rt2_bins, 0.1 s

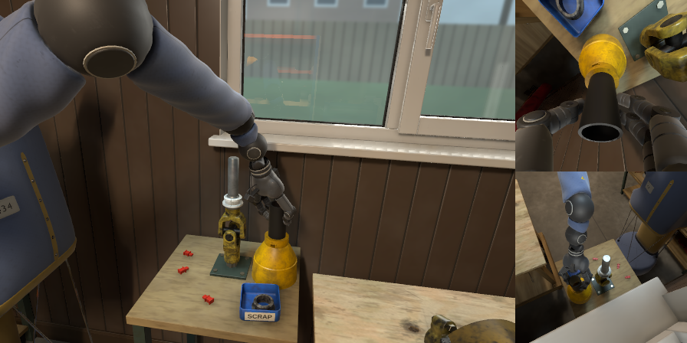R 789 217 916, 30 33 -89, -73 68 0, 45, tips 0 -36 176, 15 33 178, -15 31 178. Base. Camera 768 -661 1340, -5 95 -31, 100 7 4

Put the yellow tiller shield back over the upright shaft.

0 127 128 133 128 128 128 204 128 129 128 128 127 128 128 127 128 128 128 128
